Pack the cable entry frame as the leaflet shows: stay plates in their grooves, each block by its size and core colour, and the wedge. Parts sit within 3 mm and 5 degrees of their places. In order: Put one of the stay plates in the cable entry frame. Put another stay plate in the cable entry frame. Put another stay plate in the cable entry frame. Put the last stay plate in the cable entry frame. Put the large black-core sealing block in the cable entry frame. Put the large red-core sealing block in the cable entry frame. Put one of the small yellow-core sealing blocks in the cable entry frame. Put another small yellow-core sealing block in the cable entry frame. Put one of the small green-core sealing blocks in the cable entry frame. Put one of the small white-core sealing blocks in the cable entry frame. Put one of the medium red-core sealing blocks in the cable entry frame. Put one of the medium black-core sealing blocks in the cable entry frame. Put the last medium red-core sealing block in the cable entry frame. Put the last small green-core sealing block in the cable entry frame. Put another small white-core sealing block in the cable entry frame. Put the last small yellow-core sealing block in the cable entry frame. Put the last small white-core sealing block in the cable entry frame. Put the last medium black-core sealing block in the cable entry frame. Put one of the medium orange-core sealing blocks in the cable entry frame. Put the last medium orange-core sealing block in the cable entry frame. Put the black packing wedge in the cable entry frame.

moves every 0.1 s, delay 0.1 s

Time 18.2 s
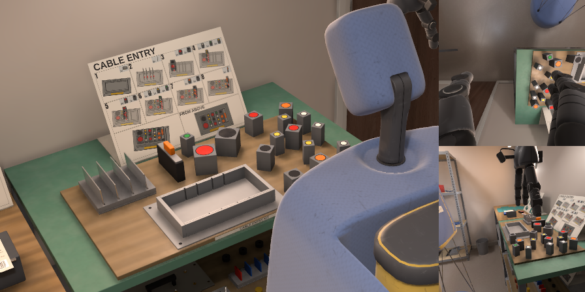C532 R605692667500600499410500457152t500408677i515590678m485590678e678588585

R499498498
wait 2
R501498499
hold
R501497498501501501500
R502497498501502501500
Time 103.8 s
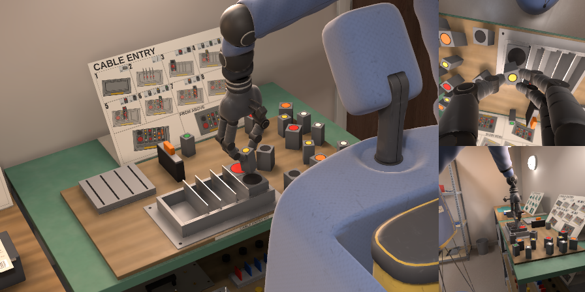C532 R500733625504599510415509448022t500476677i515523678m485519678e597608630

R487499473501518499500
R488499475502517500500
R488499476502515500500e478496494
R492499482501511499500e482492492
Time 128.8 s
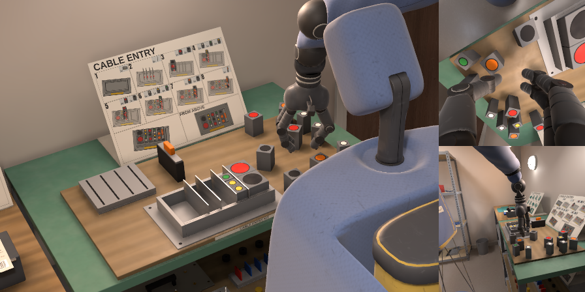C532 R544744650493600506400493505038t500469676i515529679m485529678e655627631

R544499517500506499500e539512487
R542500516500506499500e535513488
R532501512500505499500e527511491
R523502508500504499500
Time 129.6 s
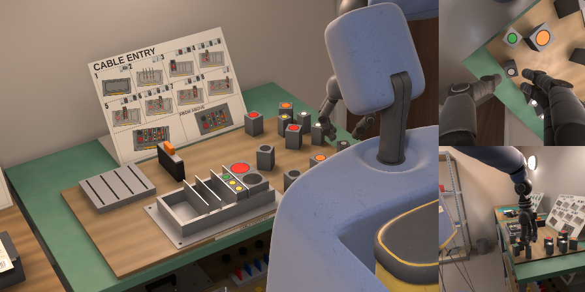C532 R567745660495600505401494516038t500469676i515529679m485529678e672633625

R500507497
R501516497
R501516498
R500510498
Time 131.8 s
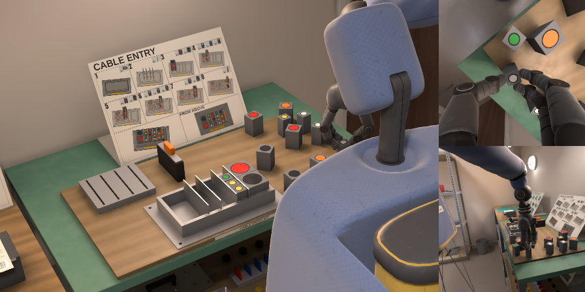C532 R567750659495600506401494516017t500479675i515523678m485514676e672634626

R487468494500498499500t500504499i500492498
R477464492501497498500t500503499i500493498
R465470488501495498500t500503499
R457479485501494497500t500502499m500501500e459477509
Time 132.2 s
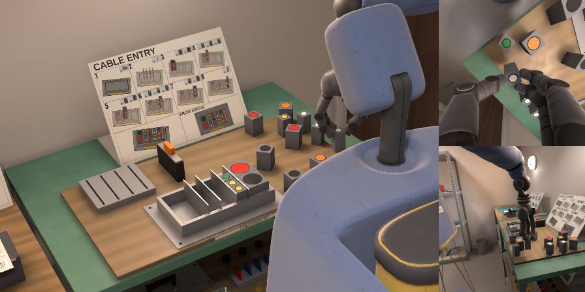C532 R560738657496600507401495512019t500478676i515523678m485516677e663626626

R453488484500494497500i500494498m500502500e452479511
R451493484500494497500t500502499e450484512
R451497484501494498500i500494498m500501500e450488512
R451498483501493498500t500504499i500493498m500499500e450490510
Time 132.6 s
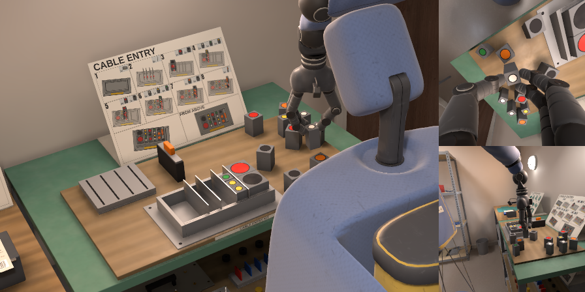C532 R537733649500600507400500502021t500476676i515522678m485518677e640617630

R451499483501493498500t500506498i500492497m500497499e449492509
R451498483501494498500t500507498e448493506
R451498483501494498500i500491497e448494504
R451499483501494498500e447496502
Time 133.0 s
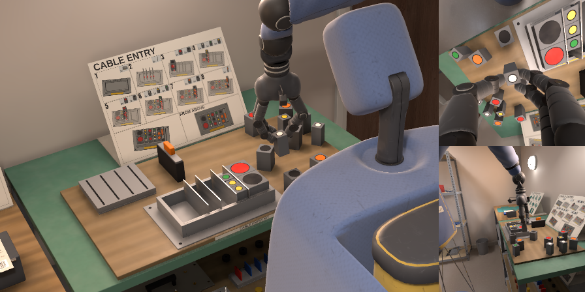C532 R519733643503600509400504493020t500477676i515522678m485516676e616612632

R451498484501494498500e447496500
R452498484501494498500i500492498e447497498
R453499483501494498500e449498497
R456499484501494498500t500505499e452500495
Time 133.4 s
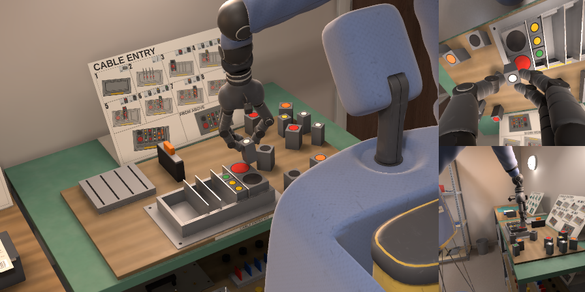C532 R498733636506599510402508484019t500477676i515522678m485516676e592610631

R463499487501495499500e461501495
R473498490501496499500t500504499i500492498m500501500e472501495
R486498494i500494498e485501498
Rt500503499m500501501e496502501
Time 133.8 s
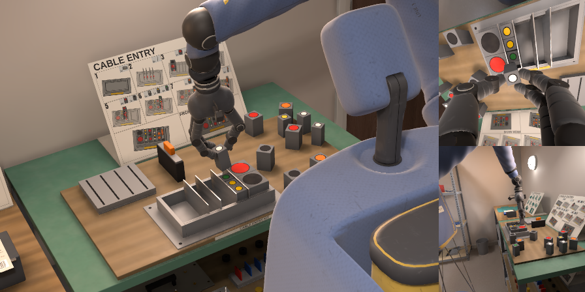C532 R483734631508599512403511478020t500477676i515522678m485516676e578609628

hold
Rm500501500
R499499499t500503499i500495498m500501500
R498501500500503501500t500502499i500495499
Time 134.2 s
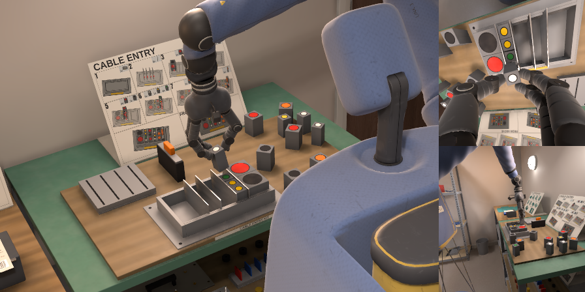C532 R483734631508599512403510478021t500477676i515522678m485517677e578609628

R499504501501505502500t500503499i500494498
R500505501501503502500t500504499m500499500
R499504500t500505499i500493498
R498502498
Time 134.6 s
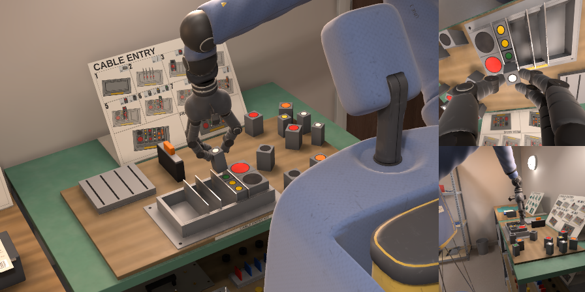C532 R483736632506599512402508482021t500476676i515522678m485517677e579611629

R497500497
R500502498498500504500
R504504500496500508500t500503499i500494499
R509506502494500510500i500495499m500501500
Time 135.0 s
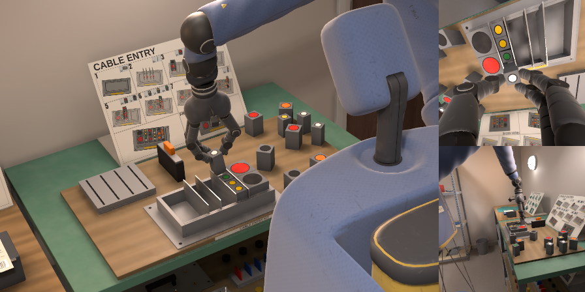C532 R483737632501600510402502482021t500477677i515522678m485517677e585614632

R509506500494500509500t500502499e538517514
R505507498497500506500
R500508497i500496499m500501501
R498510498i500495498
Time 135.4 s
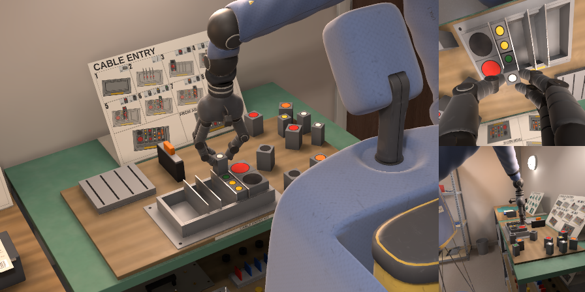C532 R485741632492600504402493482022t500476677i515522679m485518677e595619637

R499510499t500503499i500494498
R500510500m500499499
R500509500
Ri500495498
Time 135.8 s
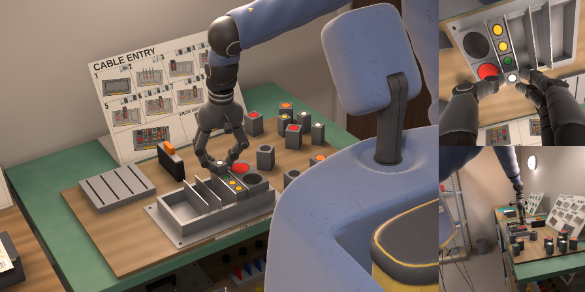C532 R485746632492600504402493482021t500476676i515522678m485518677e594623638

R499500499t500504499
Rt500505499i500494498m500499500
hold
Rt500504499i500495499
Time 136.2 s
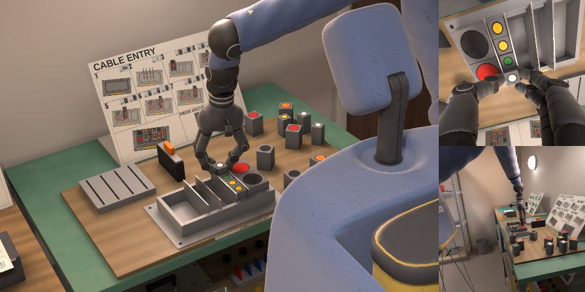C532 R485746632492600504402493482021t500476677i515522678m485517677e594623638

Rt500501500i500498500
Rt500499500i500501500m500501500
Rt500497500i500502500m500503500
Rt500496500i500503499m500505500
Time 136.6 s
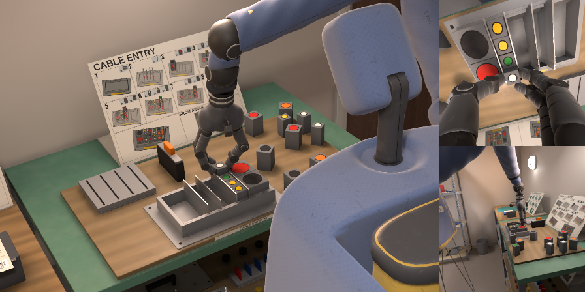C532 R485746632492600504402493482023t500475677i515524679m485518677e594623638

Rt500495500i500504499m500505500
Rt500494500i500505500m500508501
Rt500494500m500507501
Rt500495500
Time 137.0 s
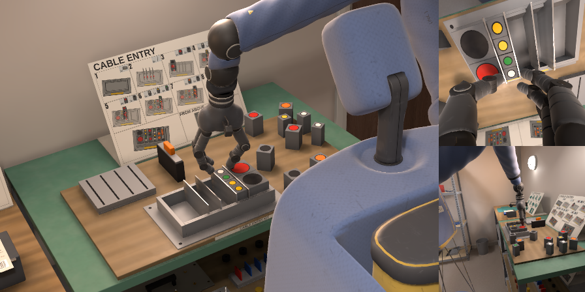C532 R485746632492600504402493482033t500470676i515528678m485524677e594623638

Rt500496500m500503500
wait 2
Rt500499501
Rt500500501
hold
R501499500t500494501i500506500m500506501
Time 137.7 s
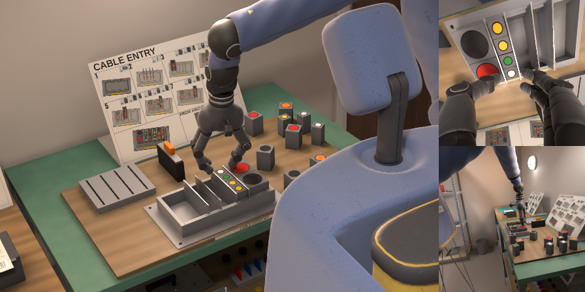C532 R485746632492600504402493482039t500467677i515529678m485529678e594623638

R507497506500502500500t500492500m500507500
R516494514499504500500t500492500i500505500m500506500e518501501
R527494524499507500500t500498500e527501501
R534496532499510499500t500502500e533504502
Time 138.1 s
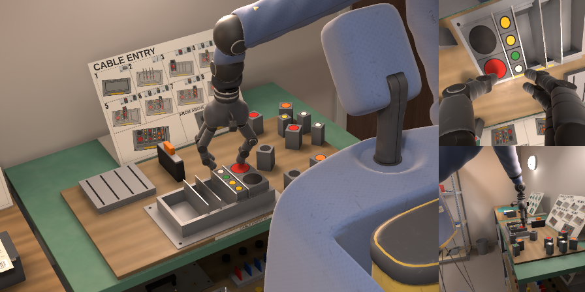C532 R494745641493600504401493490053t500460677i515535678m485535678e602622638

R538498535499511499500t500503500e535507503
R539499536499511499500e534508502
R538498536499512499500t500502500e533507501
R538499536499512499500e531508501
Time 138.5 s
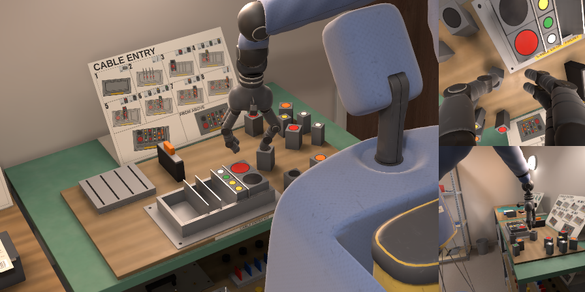C532 R509745656494600503400494505050t500462677i515535678m485536678e617625639

R539499536499511499500e529508500
R539499536499511499500e526508499
R538498535500511498500e524508499
R536497534500510498500e520507499
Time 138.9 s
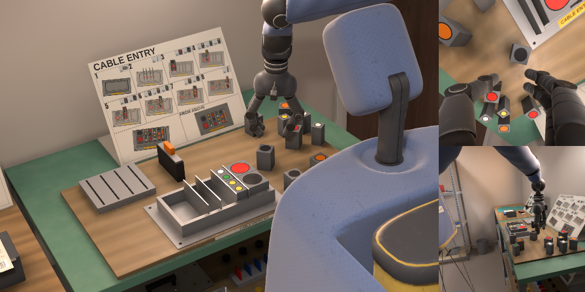C532 R528745674496600501403495524050t500463677i515535678m485536678e630628639

R530498528500509499500e515505499
R522499521500507499500
R511498510
hold
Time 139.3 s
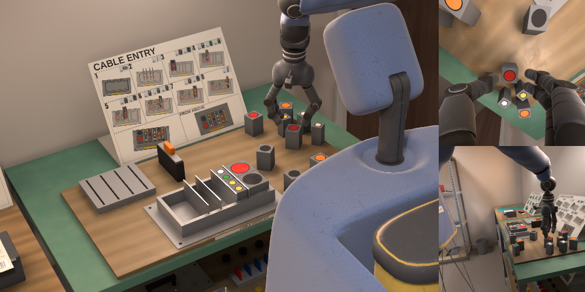C532 R536745682496600501405496532050t500463677i515535678m485536678e635629638

hold
hold
R501508498
R502517497500501500500
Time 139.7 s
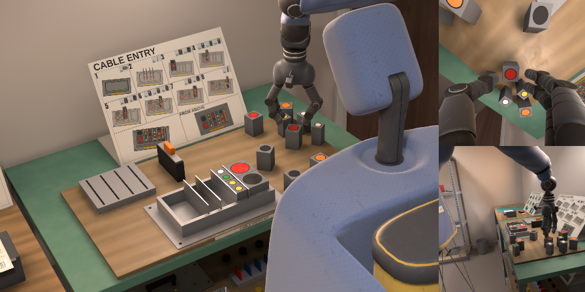C532 R536747682497600501405497532050t500463677i515535678m485536678e635630639

R501516497
R500510498
R499504498
hold
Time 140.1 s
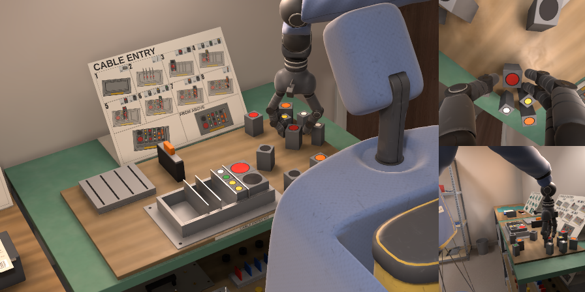C532 R536752682497600501406497533050t500463677i515535678m485536678e635633640

hold
hold
Rt500505500i500495500m500496501
Rt500506500i500494500m500495501
Rt500506500m500495500
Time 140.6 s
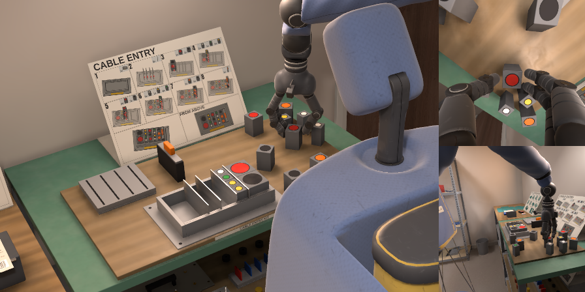C532 R536752682497600501406497533041t500468677i515531678m485532679e635633640

Rt500506500i500494500m500494500
Rt500506500i500494500m500494500
Rt500502499i500499499m500499499
Rt500510496i500493497m500493497
Rt500519493i500486495m500486495
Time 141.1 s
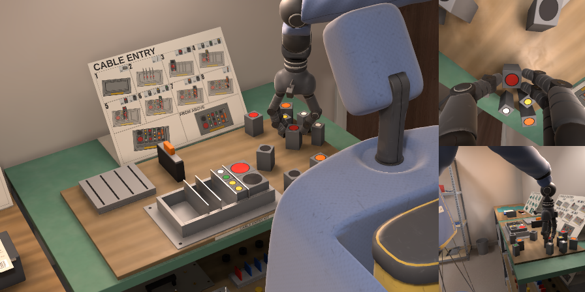C532 R536752682497600501406497533036t500471677i515529678m485529678e635633640

Rt500525490i500480494m500481494
R500496498
R500493498
R499485498
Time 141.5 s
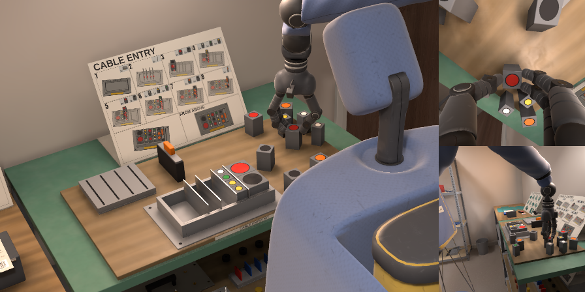C532 R536751682497600501406497533033t500472676i515528678m485528678e636633640

R497477495500499500500e497489496
R491468487500496499500e494483494
R485463478501493499500e490479493
R478468469500489498500e485480494
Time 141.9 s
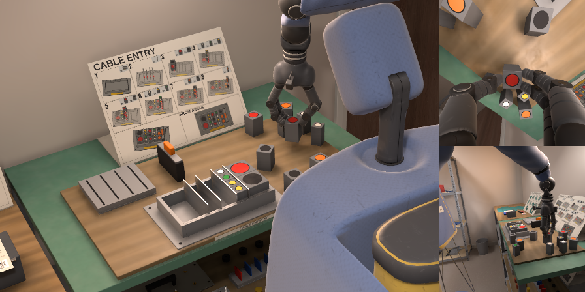C532 R533739677497600502404497527033t500472676i515528678m485528678e634625637

R474478462500487498500e479483496
R471489458500486497500e476487498
R470493458500486497500e474489499
R470497457500487498500e472492500
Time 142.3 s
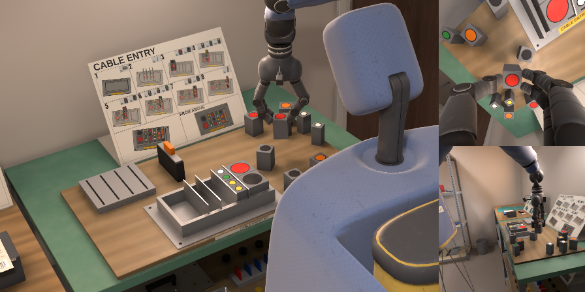C532 R521733660501600502400501507033t500472676i515528678m485528678e624617635

R470498456500487498500e472493500
R471499456499486498500e469493499
R470499456499486498500e468493499
R470499457500486498500e466494498
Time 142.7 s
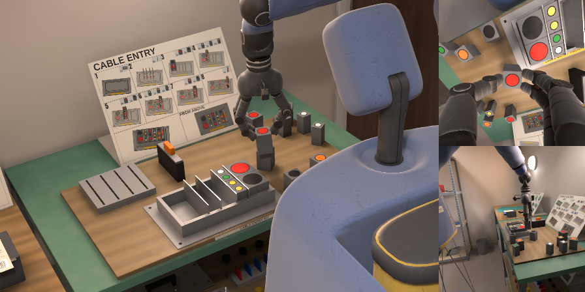C532 R509733641503600503401504486033t500472676i515528678m485528678e610613633

R470498456500486498500e465494497
R471498456500486498500e464494495
R471498457499487498500e463494494
R471499458499487498500e462494493
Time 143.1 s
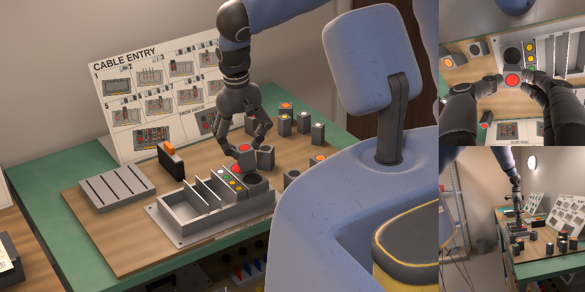C532 R497733622506600504406507466033t500472676i515528678m485528678e593609630

R472499460500487498500e464494492
R478499467500490499500e470497493
R484499475500493499500
R491498486499496500500
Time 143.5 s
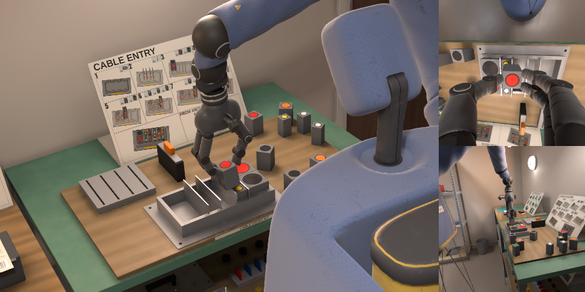C532 R488733609508600505412510453033t500472676i515528678m485528678e579606626

hold
R500499499500500500500
R500499499
R499499499500500500500
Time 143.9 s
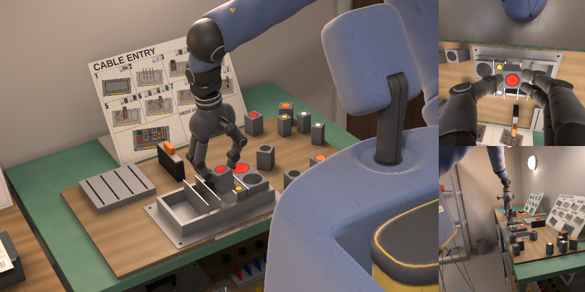C532 R486733607508600505414510450033t500472676i515528678m485528678e578606626

R498502500499501501500
R498505501499503502500
R499505501
R499503499
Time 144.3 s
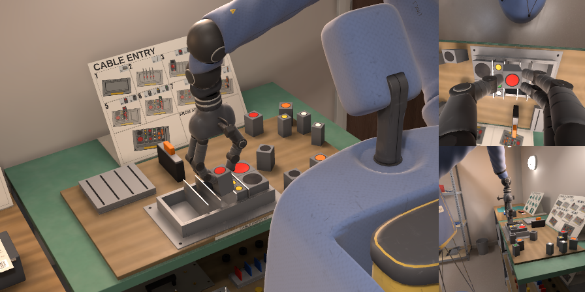C532 R486735607506600504412507453033t500472676i515528678m485528678e580609628

R497501497
R496500496
R499502498499500503500
R503505501497500506500
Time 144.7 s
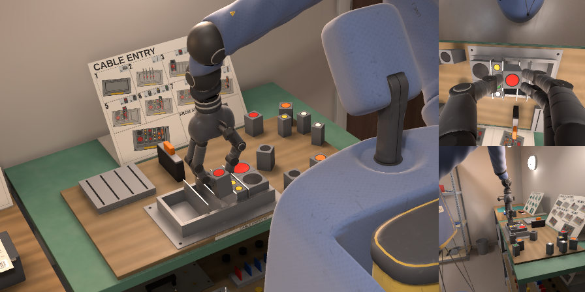C532 R485736607506600504412507453033t500472676i515528678m485528678e580610629

R506510502496500508500
R505513502496500507500
R503515500497500504500e515516511
R500514498499500502500
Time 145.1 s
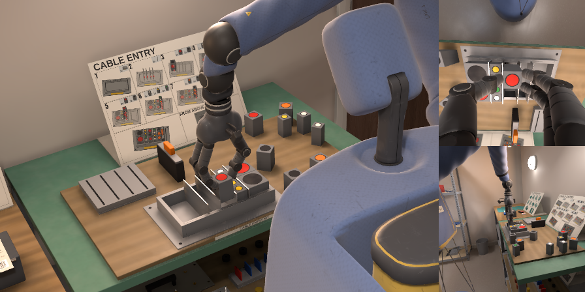C532 R487742608496600497412495453033t500472676i515528678m485529678e589617635

R499511498
R500508498
R500504498
hold
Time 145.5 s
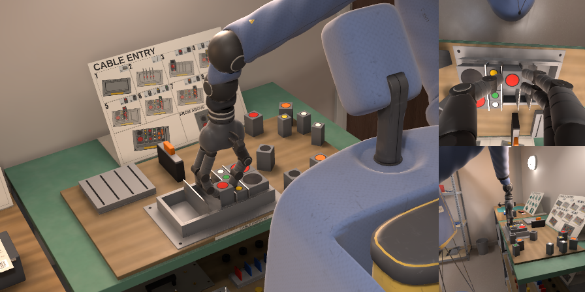C532 R487746608495600498412495453033t500472676i515528678m485529678e589620636

hold
R500499498t500517494i500485495m500486496
Rt500506499i500495499m500495499
Rt500499500i500501500m500501500
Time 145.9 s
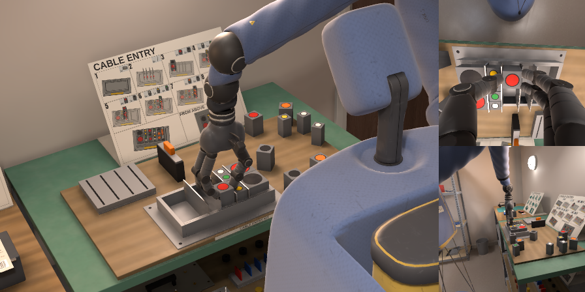C532 R487746608495600498412495453034t500472676i515528678m485529678e589620636

Rt500498500i500502500m500502500
Rt500497500i500503500m500503500
Rt500497500i500504500m500504500
Rt500496500m500503500
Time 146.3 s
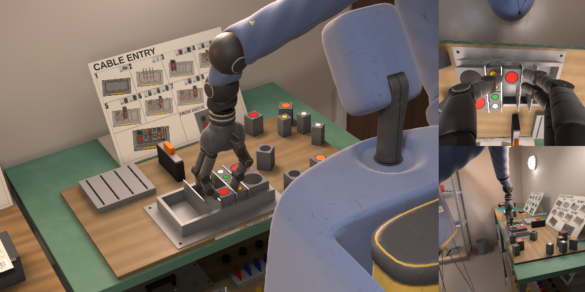C532 R487746608495600498412495453041t500468677i515532678m485532678e589620636

hold
Rt500498500
hold
Rt500499500
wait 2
R507495502t500498500i500502500m500502500
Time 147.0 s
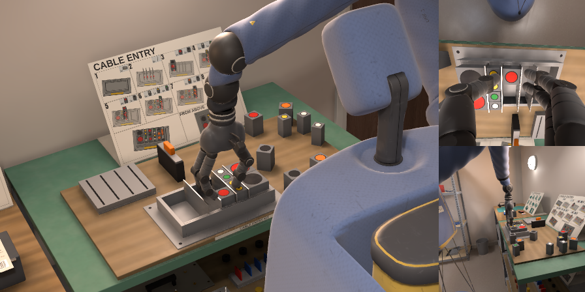C532 R487746608495600498412495453046t500465677i515534678m485534678e589620636

R516492505
R527492509e530497500
R535494513500499499500e536497500
R540496515e541500500
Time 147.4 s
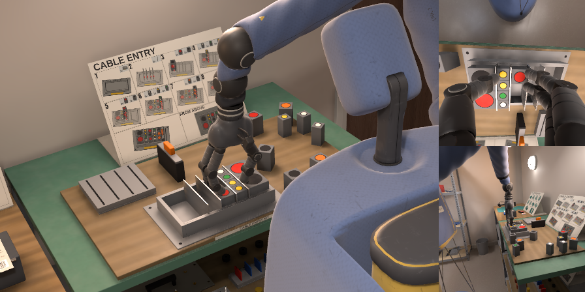C532 R498744612495600498412495452050t500463677i515535678m485535678e602618636

R542498516501500499500e544503500
R543499516501500499500e545504499
R543498515501499499500e545504498
R541499514e544506497
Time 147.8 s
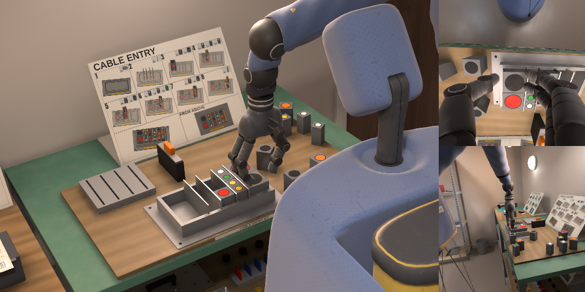C532 R517743620496600499413496451050t500463677i515535678m485535678e622619636

R537501514e539507496
R530502511e530506496
R521501507500499499500
R510501503
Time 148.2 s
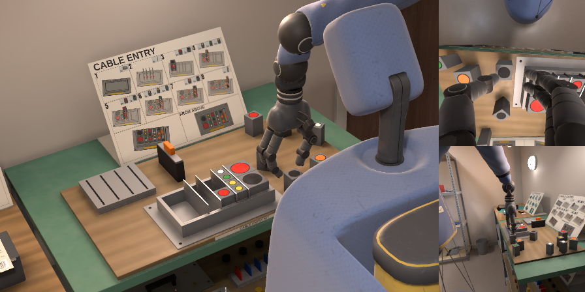C532 R530744626496600498413496450050t500463677i515535678m485535678e636621634

R502500500
hold
hold
R500507498
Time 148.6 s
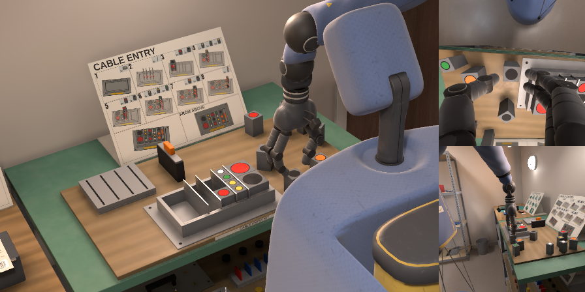C532 R531745626497600498413496450050t500463677i515535678m485535678e636622634

R499516498500499499500
R499516498
R499511499
R500505498
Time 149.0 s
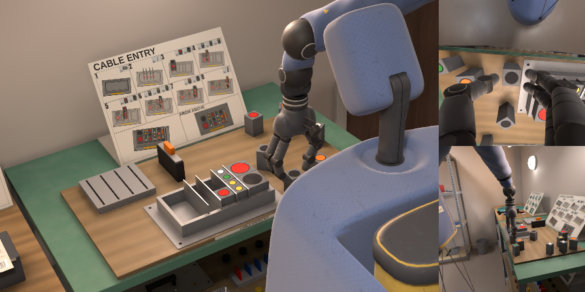C532 R531751626498600498414497449050t500463677i515535678m485535678e634625637

R500500498
hold
hold
hold
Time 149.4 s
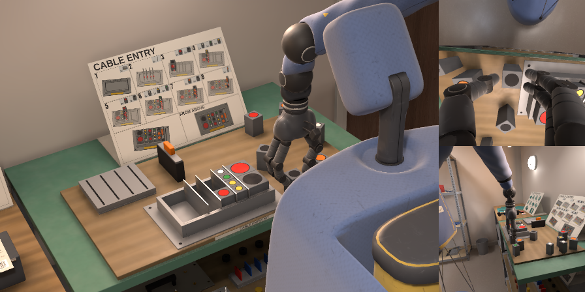C532 R531752626497600498414497449050t500463677i515535678m485535678e634626637

hold
Rt500505500i500495500m500495500
hold
Rt500505500i500494500m500495500
Rt500505500i500495500m500495500
Rt500505500i500495500m500495500
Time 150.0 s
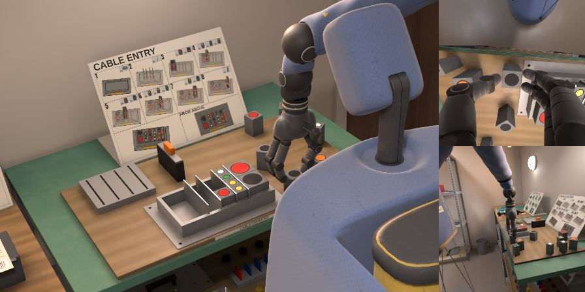C532 R531752626497600498414497449039t500468677i515530678m485530678e634626637

Rt500499500i500499500m500495500
Rt500504499i500496499m500497499
Rt500514495i500489496m500491497
Rt500524492i500483495m500485495
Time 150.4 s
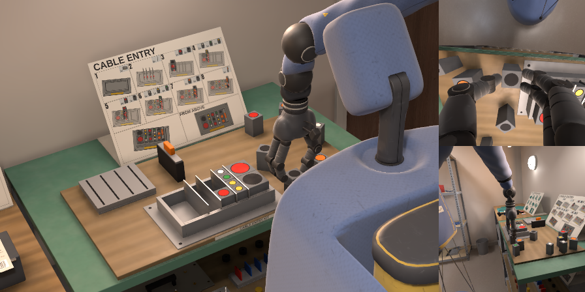C532 R531752626497600498414497449035t500470676i515528678m485527678e634626637

Rt500525491i500481494m500483494
R499497499m500482494
R499495499
R499490498
